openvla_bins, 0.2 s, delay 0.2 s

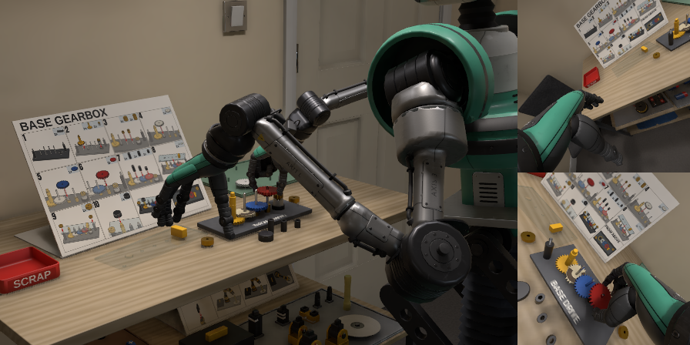R 20 37 1692, 0 96 28, -93 -10 36, 28, tips 15 17 124, 15 76 125, 7 44 69, -10 40 61, -21 40 55. L -94 83 1169, 0 96 28, 80 16 -57, 96, tips 15 12 123, 21 -106 124, 4 -106 125, -13 -107 122, -28 -104 102. Base. Camera 580, 0 -96 -28

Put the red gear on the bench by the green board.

118 116 137 128 132 129 35 128 128 128 128 128 128 128 128 127 128 128 127 128 129 127 128 128 128 128 128 128 255 128 128 128 128 128 128 128 128 128 128 128 128 128 128 128 128 128 128
